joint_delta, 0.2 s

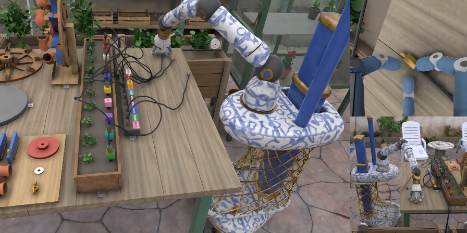R joints 37 54 -27 79 5 29 -139, 385 -566 16, -3 -48 -88, 6 88 -48, 26, tips 0 -21 133, 18 11 133, -18 11 133. Torso joints 491. Base. Camera 699 933 805, -22 -75 -63, -97 21 9

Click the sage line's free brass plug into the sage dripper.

R431490441580481410552500t500500500i500500500m499501500 B500500500
